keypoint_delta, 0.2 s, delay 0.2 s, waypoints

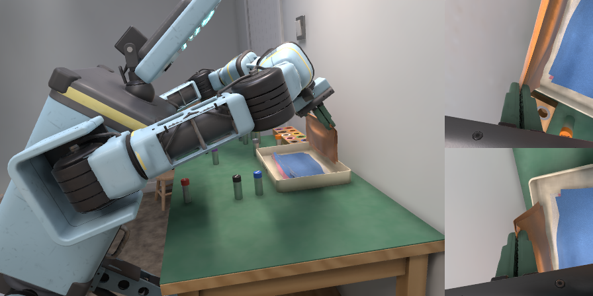R 276 219 890, 53 85 5, -85 53 -7, 2. L 261 217 1096, 53 85 4, -84 53 -7, 2. Base. Camera 1178, -3 27 96, 99 11 0

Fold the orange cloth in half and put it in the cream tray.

R496520497495503500503498500 L496523498495502499503498500 B500500500
